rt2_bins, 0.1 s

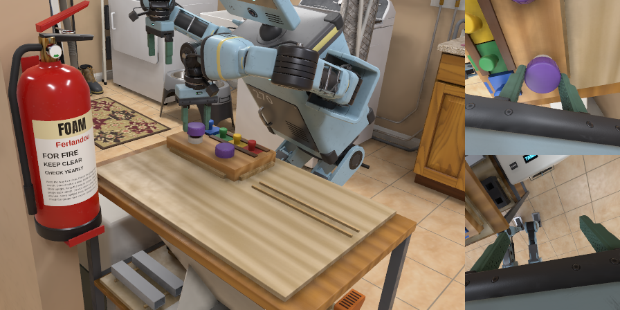R 394 -271 1016, 0 0 -100, 0 -100 0, 110. L 456 61 898, 0 0 -100, 97 -26 0, 51. Base. Camera 1115 1125 1415, -54 -72 -44, -81 58 5

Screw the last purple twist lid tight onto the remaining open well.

0 128 128 128 128 128 128 0 128 128 128 128 128 128 163 128 128 128
